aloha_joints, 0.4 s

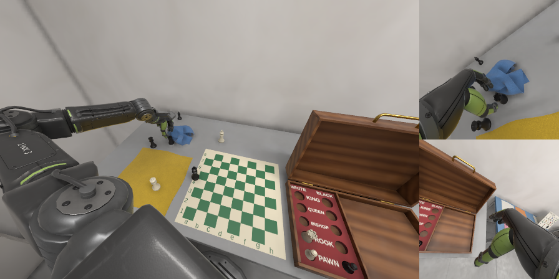R joints 105 78 -62 107 88 -98 27, 411 -394 351, 0 0 -100, 100 0 0, 96, tips 15 -12 123, 21 106 124, 4 106 125, -13 107 122, -28 104 102. L joints 68 100 -81 107 62 -48 49, 394 551 75, 0 0 -100, -89 -46 0, 37, tips 15 -21 125, 24 -73 125, 7 -73 125, -10 -40 66, -21 -39 59. Torso joints 345. Base. Head 37 43. Camera 86 50 539, 58 44 -68, 60 -80 0
[1.187, 1.741, -1.418, 1.872, 1.082, -0.844, 0.848, 0.39, 0.015, -0.021, 0.125, 0.024, -0.073, 0.125, 0.007, -0.073, 0.125, -0.010, -0.040, 0.066, -0.021, -0.039, 0.059, 1.840, 1.363, -1.079, 1.863, 1.534, -1.710, 0.479, 1.00, 0.015, -0.012, 0.123, 0.021, 0.106, 0.124, 0.004, 0.106, 0.125, -0.013, 0.107, 0.122, -0.028, 0.104, 0.102, 0.345, 0.000, 0.000, 0.000, 0.648, 0.752]

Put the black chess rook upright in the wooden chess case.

[1.185, 1.740, -1.421, 1.877, 1.072, -0.841, 0.860, 0.38, 0.015, -0.021, 0.125, 0.023, -0.073, 0.125, 0.007, -0.073, 0.125, -0.010, -0.040, 0.066, -0.020, -0.038, 0.058, 1.840, 1.363, -1.079, 1.863, 1.534, -1.710, 0.479, 1.00, 0.015, -0.012, 0.123, 0.021, 0.106, 0.124, 0.004, 0.106, 0.125, -0.013, 0.107, 0.122, -0.028, 0.104, 0.102, 0.345, 0.000, 0.000, 0.000, 0.648, 0.752]
